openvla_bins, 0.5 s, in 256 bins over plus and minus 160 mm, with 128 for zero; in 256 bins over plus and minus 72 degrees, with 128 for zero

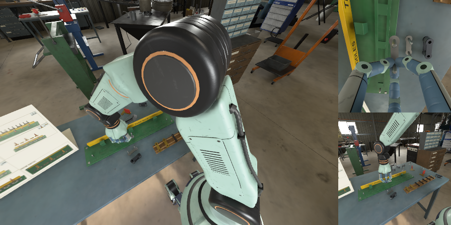R -233 137 584, -1 62 79, 13 78 -61, 2, tips 0 -9 146, 8 5 146, -8 4 145. Base. Head -28 52. Camera 642, 0 -62 -79

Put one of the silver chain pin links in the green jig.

128 128 128 128 128 128 0 128 128 128 128 128 128 128 128 128 190 156 134 128 128
